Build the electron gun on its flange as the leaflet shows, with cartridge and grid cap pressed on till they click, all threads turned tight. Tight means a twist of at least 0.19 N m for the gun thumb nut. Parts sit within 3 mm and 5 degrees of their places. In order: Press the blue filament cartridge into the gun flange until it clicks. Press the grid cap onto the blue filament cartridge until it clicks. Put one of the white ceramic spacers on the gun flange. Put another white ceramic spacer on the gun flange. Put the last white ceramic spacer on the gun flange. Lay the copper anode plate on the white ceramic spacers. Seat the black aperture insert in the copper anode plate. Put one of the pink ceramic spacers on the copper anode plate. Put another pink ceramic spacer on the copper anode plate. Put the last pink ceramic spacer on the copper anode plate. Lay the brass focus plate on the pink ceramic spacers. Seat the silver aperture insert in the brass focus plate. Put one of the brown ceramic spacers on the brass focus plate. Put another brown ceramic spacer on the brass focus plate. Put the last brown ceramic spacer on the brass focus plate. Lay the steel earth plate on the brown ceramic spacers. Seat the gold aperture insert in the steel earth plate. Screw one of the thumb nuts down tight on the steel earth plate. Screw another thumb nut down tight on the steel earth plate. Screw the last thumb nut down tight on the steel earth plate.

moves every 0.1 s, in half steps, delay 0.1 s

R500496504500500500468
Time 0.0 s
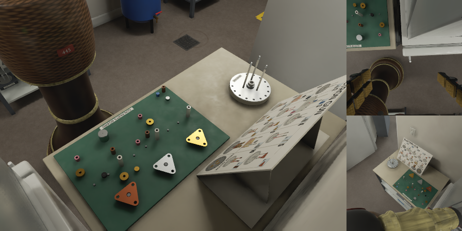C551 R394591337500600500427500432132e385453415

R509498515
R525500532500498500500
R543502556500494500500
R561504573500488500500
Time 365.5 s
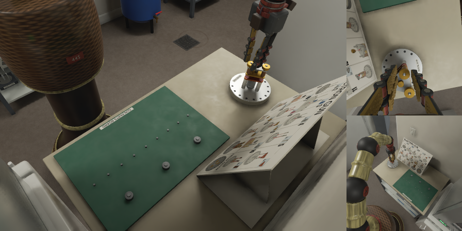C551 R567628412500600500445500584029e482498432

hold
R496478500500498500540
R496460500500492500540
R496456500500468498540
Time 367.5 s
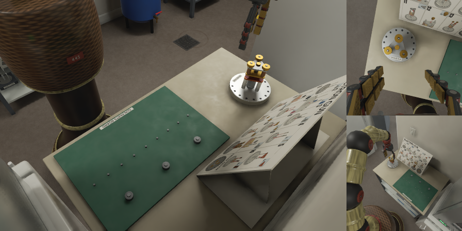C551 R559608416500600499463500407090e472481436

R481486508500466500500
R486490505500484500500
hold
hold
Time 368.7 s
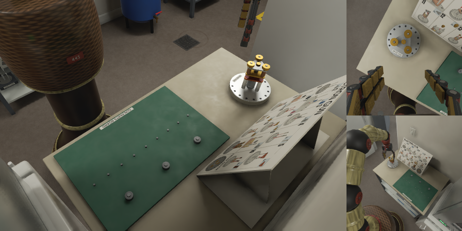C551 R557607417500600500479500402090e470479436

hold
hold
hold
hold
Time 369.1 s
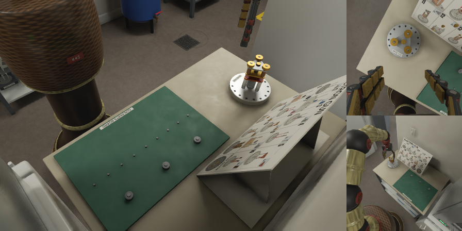C551 R557607417500600500479500402090e470479436

done
